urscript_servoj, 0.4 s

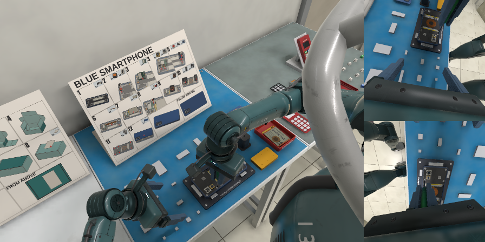R joints 47 36 -65 124 -121 105 163, 336 -119 885, 0 0 -100, 100 4 0, 12. L joints 46 31 -63 97 85 -69 -55, 403 9 867, -16 -62 -76, -97 26 0, 100. Torso joints 424. Base. Camera 151 191 1525, 46 -48 -75, -77 -64 -7
servoj([0.8199, 0.6335, -1.1410, 2.1587, -2.1094, 1.8282, 2.8521]) # right
rq_move(227) # right
servoj([0.7955, 0.5479, -1.0926, 1.6955, 1.4887, -1.2092, -0.9525]) # left
rq_move(23) # left
set_torso([0.424])
set_base([0.000, 0.000, 0.0000])

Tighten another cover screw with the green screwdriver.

servoj([0.9262, 0.6650, -1.2420, 2.1617, -2.0410, 1.7617, 2.1541]) # right
rq_move(255) # right
